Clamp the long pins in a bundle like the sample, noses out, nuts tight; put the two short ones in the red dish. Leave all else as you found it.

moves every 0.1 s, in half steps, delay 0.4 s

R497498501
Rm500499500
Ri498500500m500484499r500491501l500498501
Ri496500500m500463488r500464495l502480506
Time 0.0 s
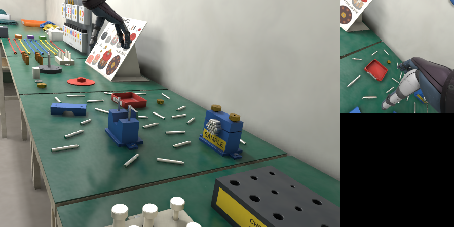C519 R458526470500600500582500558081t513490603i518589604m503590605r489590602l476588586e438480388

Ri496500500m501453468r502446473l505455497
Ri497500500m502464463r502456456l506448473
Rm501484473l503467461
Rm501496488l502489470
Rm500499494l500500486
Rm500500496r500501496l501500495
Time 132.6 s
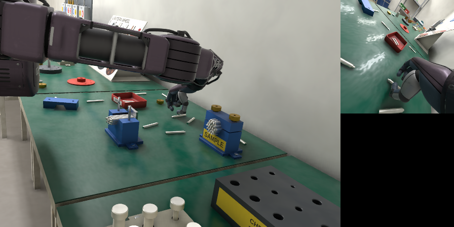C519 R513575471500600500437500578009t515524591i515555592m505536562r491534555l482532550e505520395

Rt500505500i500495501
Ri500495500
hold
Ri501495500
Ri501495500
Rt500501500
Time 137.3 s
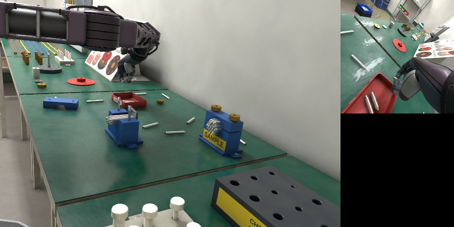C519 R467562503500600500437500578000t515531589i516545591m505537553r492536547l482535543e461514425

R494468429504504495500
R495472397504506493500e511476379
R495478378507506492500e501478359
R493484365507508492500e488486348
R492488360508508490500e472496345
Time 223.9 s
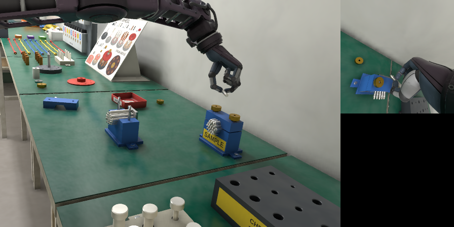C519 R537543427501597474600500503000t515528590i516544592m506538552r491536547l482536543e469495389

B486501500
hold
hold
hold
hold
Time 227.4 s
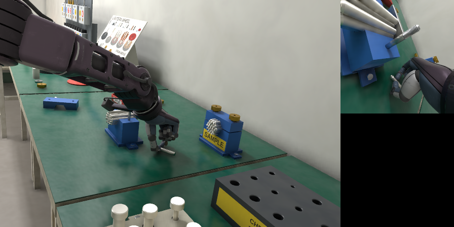C519 R504578411522597487550500587002t514527591i516545591m506538552r492536546l481536542e443510349

R497494501m499500505l501499504
R497484501r500500502l500500503
R501468498504500506500l500500503
R503454497509500518500m500500501
R506448496514500526500r500500502
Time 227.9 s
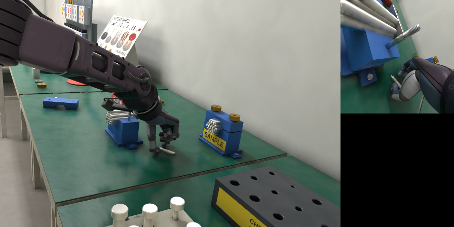C519 R504578411522597487550500587010t514523591i515555592m506537560r492534551l482533547e443510349

R508450496518500529500
R505460497515500524500r500500502
R500478500509500516500
R497490501
hold
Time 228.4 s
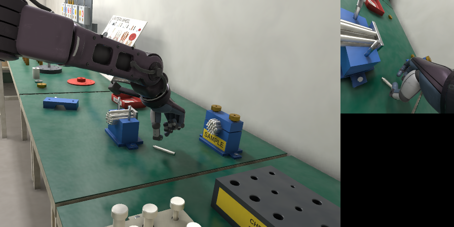C519 R505569410510599494550500587009t514524591i515555592m505536562r492534554l482533550e443509349

R497498501500500500500
hold
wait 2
R491516501
R486536504e500506500
R481552506500498500500
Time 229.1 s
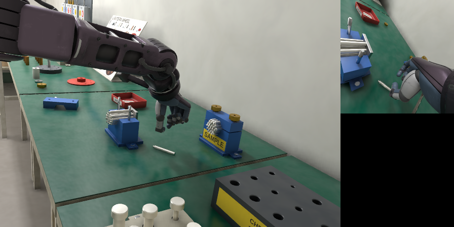C519 R505565410500600500550500587009t514524591i515555592m505536562r492534555l482533550e443509350

R480554508
R485548506
R491534503
R495516503
hold
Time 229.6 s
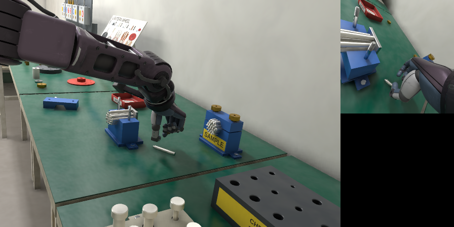C519 R503572411500600500549500587009t514524591i515555592m505536562r492534555l482533550e443510350

hold
Rt501505500i501495501
hold
hold
R496502499i500495500
Ri500494500
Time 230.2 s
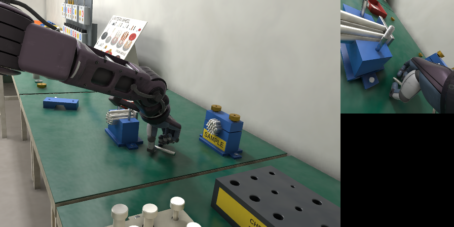C519 R502578412500600500549500587009t514524591i515554591m505536562r492534555l482533550e444514350

Rt499496500
Ri501495500
Rt500507496i501494496m500500499r500500499l501500499
Rt502517491i503488491m500500498r500500497l501500498
R498500499t503522487i504484487m500500497
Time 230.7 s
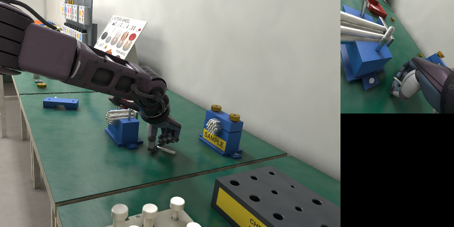C519 R502578412500600500549500587000t515529591i515548592m505536562r492534555l482533550e444514350

R498492499t503519489m500500497l501500498
R497478501i504483487m500500497r500500498l500500498
R493452502500492500500m500500497r500500498
R484426505500478500500r500500498l500500498
R471410505501458498500i504482486m500500497r500500498
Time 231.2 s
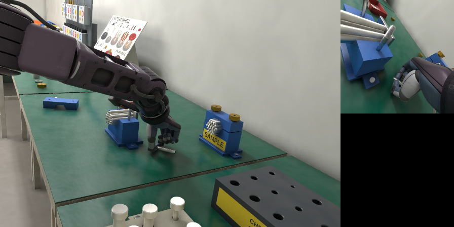C519 R501578412500600500549500587000t514530589i516545591m505536560r492534553l482533548e444514350

R458404507501438498500e494474492
R444412509499426497500m500500498r500500498l500501498e498476499
R431426511499420497500e501478504
R418448512501420498500i504482485m500501498r500501498
R406470515501422498500
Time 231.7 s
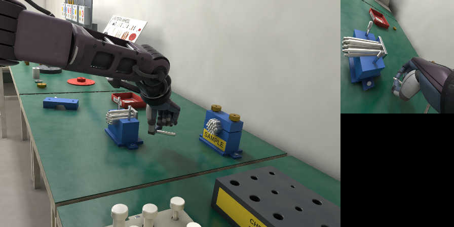C519 R499566412501600500536500593000t514531589i516545591m505536556r492534550l482533546e443510348

R409492514500432500500
R420506513500444500500
R446514511500462500500t503518490m500501500r499501499l500501499
R475518511500480500500
R496518507
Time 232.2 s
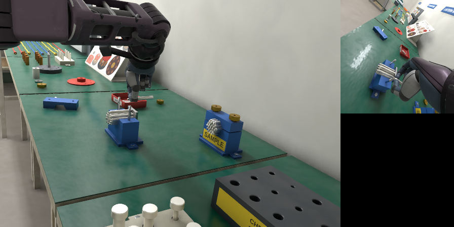C519 R482550414503600501472500596000t514531589i516545592m505537553r492534548l482534544e442506347

R503512505499498502500
R501506503
R499502502
hold
hold
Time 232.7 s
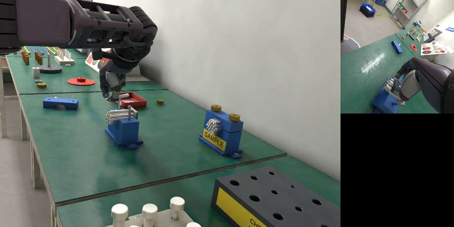C519 R471553417503600502445500584000t514531590i516545592m505538553r491535547l482535543e443507348

R501510503t502513493i503486489r500501500
R504520506t501508496i502490492
R506524506t501505498i502492494
R504520506t501503499i501494496
R503512503t500502500i501496497
R501506503t500501500i501497497
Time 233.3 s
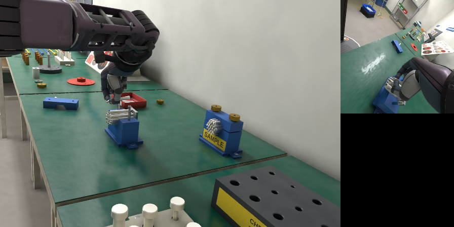C519 R471554417503600502445500583000t514531590i516545592m505538553r491536547l482535543e443508349

Rm500499502r500499501l500500501
Rt500501499i500498498m500499503r500499502l501499502
Ri500499499m500499503r500499503
Rm500500503r500499503l501499502
Ri500499500m500500503r500499503l500499502
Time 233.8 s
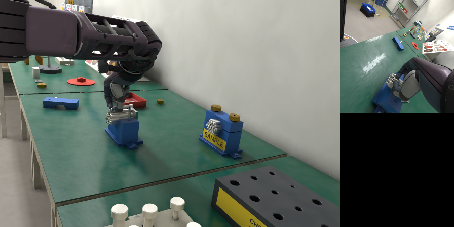C519 R473559418502600502445500583000t514529591i516545591m505538553r491536547l482535543e444510351

Rm500500503l500499502
Rt500501500r500500502l500500502
R497500501i500499500m500500501r500500501l501500500
R497502501t500499500i500500499m500500499r500500499l500500499
Rt500498500i500502500
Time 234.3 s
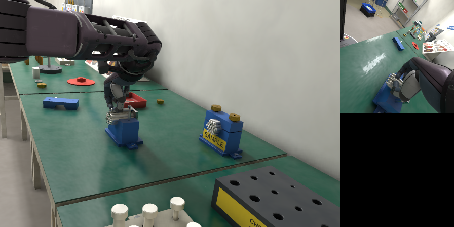C519 R473559418503600502445500583000t514529591i516546591m505537557r492534551l482534546e444510351

Rt500495500i499509500m500500501r500500501l500500501
R496492499
R490480499i499508501m500500502r500500503e496486492
R473470510499506497500m500500503l500500501
R454470531497514497500i499501500r500500502l500500501
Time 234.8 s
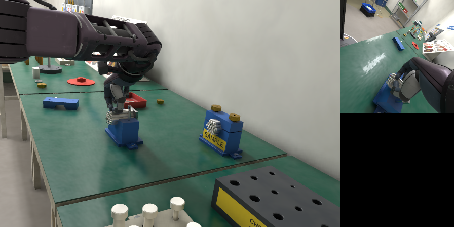C519 R473560418503600502445500583000t514528591i516546591m505537558r492534551l482533546e444510351

R437480557491528497500m500500502l500500501
R429494580483544494500r500500501l500500501
R425506591477556492500e512460546
R425510593475564494500l501500501e516452573
R428512590477568499500e513448587
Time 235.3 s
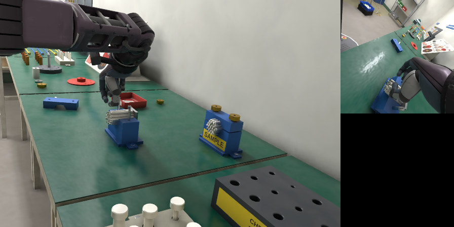C519 R469555421504600501448501586009t514524591i514555592m505537561r492534554l482533548e443507349

R431512586485570501500
R433512585493572502500
R432512583504574501500
R433512581511572497500
R431512580519570494500
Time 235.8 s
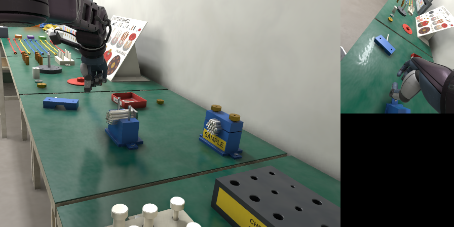C519 R451556441504598480493521598009t514524591i514555592m505537562r492534555l482533550e446497362

R430512582523566489500e483496606
R428512581523560487500e473502618
R433512574520550486500e462498618
R442512565514540490500e453492609
R458512549508526494500e458494581
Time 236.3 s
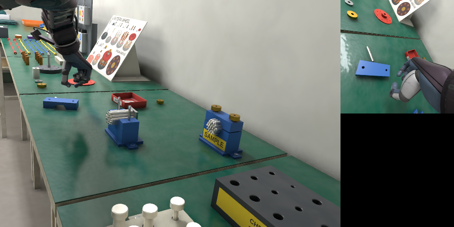C519 R434560461493598484550518585009t514524591i514555592m505537562r492534555l482533550e445491387

R475512530503514497500
R487510515501506498500
R494506506
R495502503
R497502501500502500500
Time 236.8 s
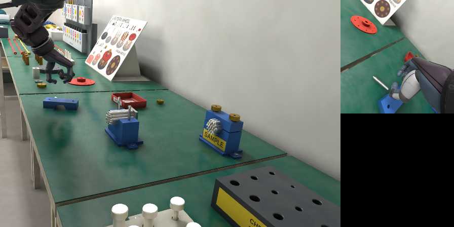C519 R419563479499600499580501560009t514524591i514555592m505537562r492534555l482533550e436490413

R497500501
hold
hold
hold
R494518504
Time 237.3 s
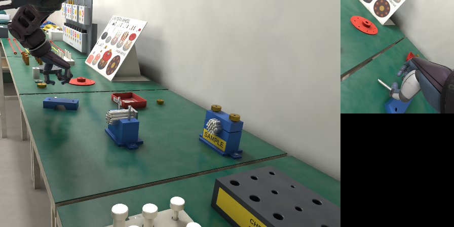C519 R418565481500600500582500558009t514524591i514555592m505537562r492534555l482533550e434492417

R490538511
R489554515
R489556515
R490546511
R492534506e492524516
